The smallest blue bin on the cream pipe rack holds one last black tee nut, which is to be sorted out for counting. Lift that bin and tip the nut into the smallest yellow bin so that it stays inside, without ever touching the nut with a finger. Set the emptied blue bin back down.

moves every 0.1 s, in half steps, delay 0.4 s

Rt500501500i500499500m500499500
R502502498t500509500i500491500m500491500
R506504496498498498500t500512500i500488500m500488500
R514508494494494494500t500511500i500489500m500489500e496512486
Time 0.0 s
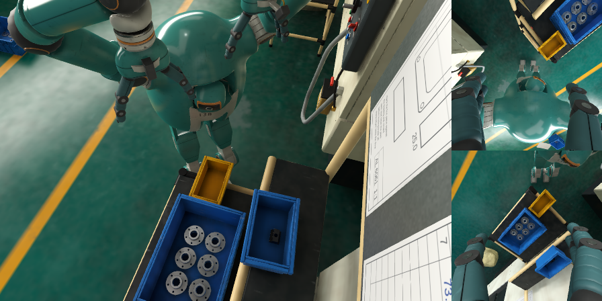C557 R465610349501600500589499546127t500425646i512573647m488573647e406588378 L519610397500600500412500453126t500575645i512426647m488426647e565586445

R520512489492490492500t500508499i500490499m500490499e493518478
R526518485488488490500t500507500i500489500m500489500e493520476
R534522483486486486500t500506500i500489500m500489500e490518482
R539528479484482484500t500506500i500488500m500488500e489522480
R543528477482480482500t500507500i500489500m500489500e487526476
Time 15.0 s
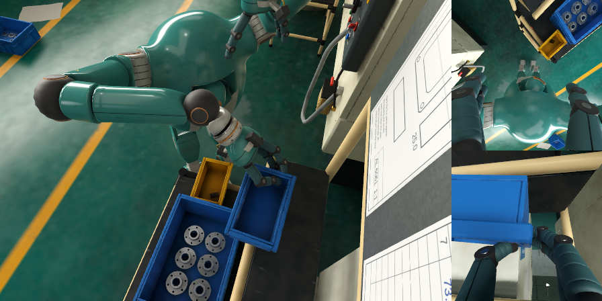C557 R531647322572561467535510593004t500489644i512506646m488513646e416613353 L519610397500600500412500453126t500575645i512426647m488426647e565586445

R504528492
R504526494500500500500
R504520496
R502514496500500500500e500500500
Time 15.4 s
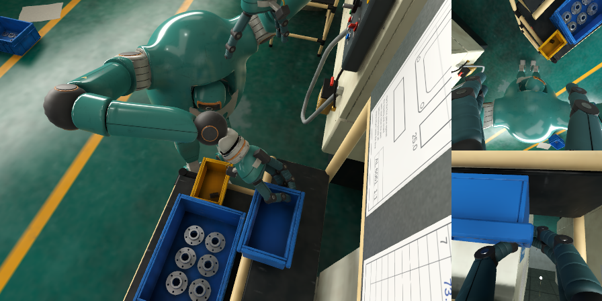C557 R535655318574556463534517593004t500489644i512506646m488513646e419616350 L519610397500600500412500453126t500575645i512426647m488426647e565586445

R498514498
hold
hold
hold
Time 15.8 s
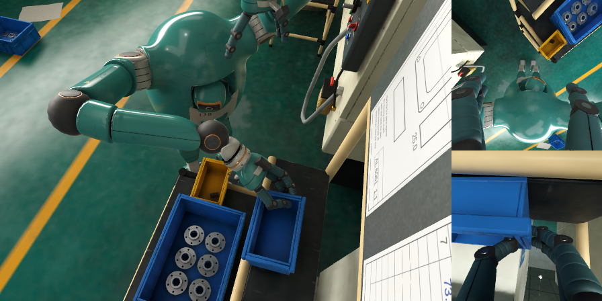C557 R537659316574556463534517593004t500488645i512506646m488512646e420618349 L519610397500600500412500453126t500575645i512426647m488426647e565585445

hold
Rt500520489i500488494m500481491
R494508500502502500500t500507497i500496498m500493497
Rt500499500i500501500m500501500
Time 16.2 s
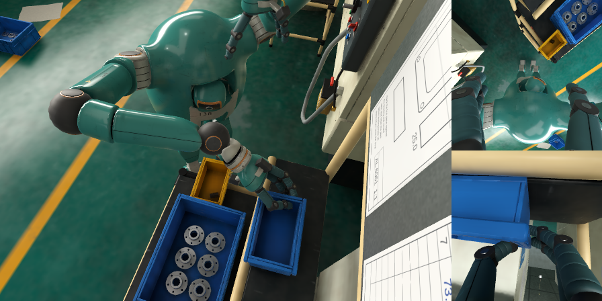C557 R537659316575555463534517593004t500488645i512505646m488512646e420618349 L519610397500600500412500453126t500575645i512426647m488426647e565585445

Rt500498500i500502500m500502500
Rt500497500i500503500m500503500
R496500500500500502500t500497500i500504500m500504500
Rt500494500i500511500m500506500
Rt500496500m500504500
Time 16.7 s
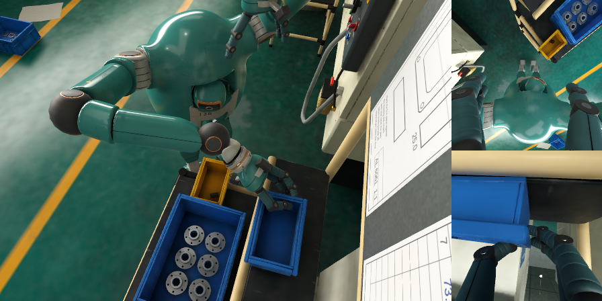C557 R537660316575555463534516593007t500486645i512507646m488513646e420618349 L519610397500600500412500453126t500575645i512426647m488426647e565585445

Rm500502500
hold
Rt500496500i500506500m500504500
R498498502t500487500i500513500m500512500
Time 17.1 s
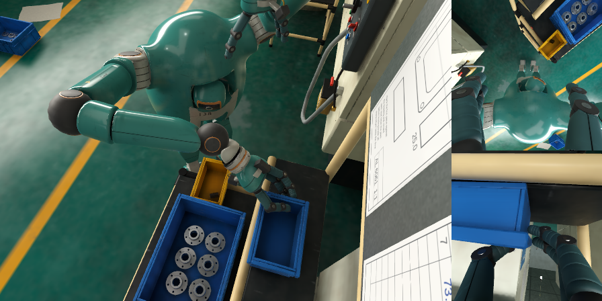C557 R536660316574556463534516593018t500481645i512513646m488518646e420618349 L519610397500600500412500453126t500575645i512426647m488426647e565585445

R498496504t500484500i500517500m500516500
R494488506502500500500t500487500
R490480506i500508500
R484468506
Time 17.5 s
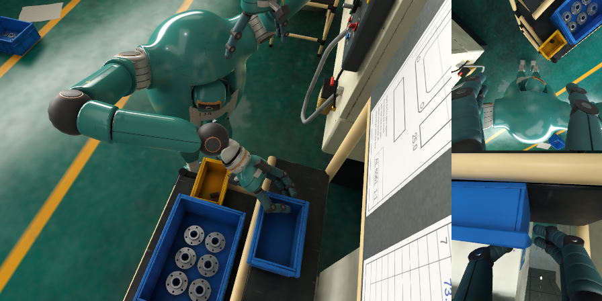C557 R536660316574556463534516593026t500478645i512520646m488521646e420618349 L519610397500600500412500453126t500575645i512426647m488426647e565585445

R476460509
R462454511
R448452513
R436452516
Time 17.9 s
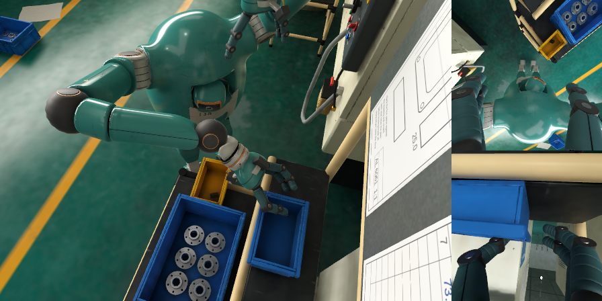C557 R535657318574556464534515593054t500464645i512535646m488535646e417616350 L519610397500600500412500453126t500575645i512426647m488426647e565585445

R428454518
R432458516
R442464514e451498525
R460474509e467496521
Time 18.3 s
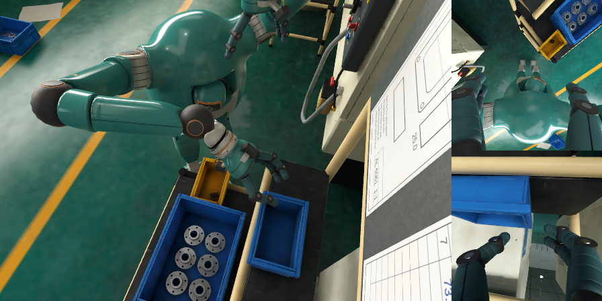C557 R525646320574556463534515593055t500464645i512536646m488536646e406614354 L519610397500600500412500453126t500575645i512426647m488426647e565585445

R476486507
R488490502
hold
hold
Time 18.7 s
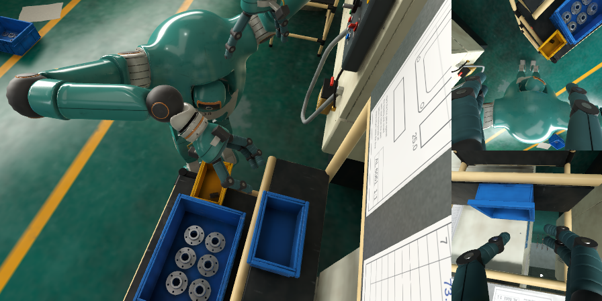C557 R511637324574556464534515593055t500464645i512536646m488536646e395614360 L519610397500600500412500453126t500575645i512426647m488426647e565586445

R502502500
hold
hold
hold
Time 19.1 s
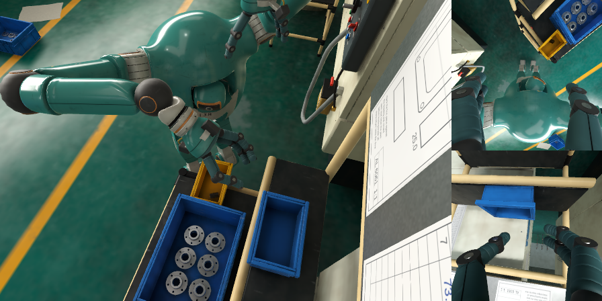C557 R509636324574556464534515593055t500464645i512536646m488536646e393614360 L519610397500600500412500453126t500575645i512426647m488426647e565586445

hold
hold
hold
hold
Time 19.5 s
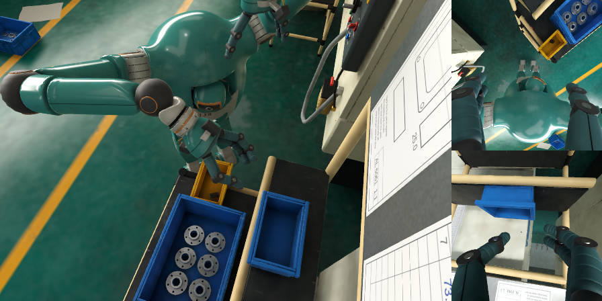C557 R509636324574556464534515593055t500464645i512536646m488536646e393614360 L519610397500600500412500453126t500575645i512426647m488426647e565586445

hold
hold
hold
hold
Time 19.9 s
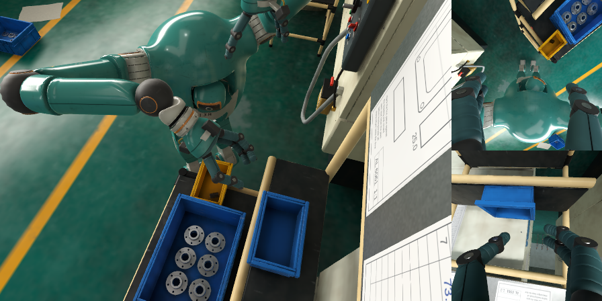C557 R509636324574556464534515593055t500464645i512536646m488536646e394614360 L519610397500600500412500453126t500575645i512426647m488426647e565586445

hold
hold
hold
hold
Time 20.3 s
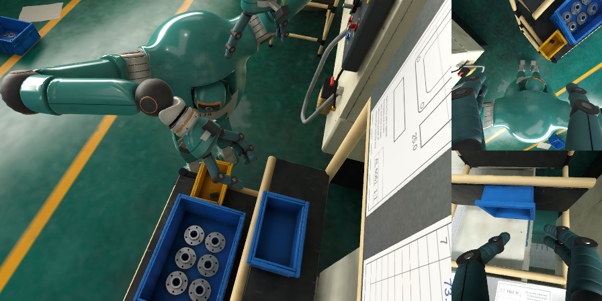C557 R509636324574556464534515593055t500464645i512536646m488536646e394614360 L519610397500600500412500453126t500575645i512426647m488426647e565586445

done
